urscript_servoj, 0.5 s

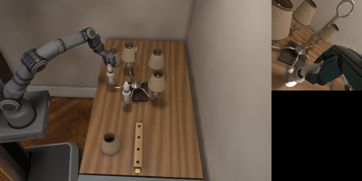R joints -3 35 43 76 120 -71 -95, 553 205 234, -1 2 -100, 87 -49 -2, 19, tips 15 16 104, 13 59 105, 6 37 59. Torso joints 495. Base. Camera 563 -802 1165, 9 65 -76, 99 -13 1
servoj([-0.0477, 0.6065, 0.7463, 1.3209, 2.1023, -1.2355, -1.6656])
rq_move(194)
set_thumb([0.015, 0.016, 0.104])
set_index([0.013, 0.059, 0.105])
set_middle([0.006, 0.037, 0.059])
set_torso([0.495])
set_base([0.000, 0.000, 0.0000])

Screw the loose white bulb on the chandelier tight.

servoj([-0.0480, 0.6072, 0.7460, 1.3198, 2.1024, -1.2364, -1.6660])
rq_move(244)
set_thumb([0.004, 0.029, 0.104])
set_index([0.024, 0.046, 0.103])
set_base([0.000, 0.000, 0.0002])
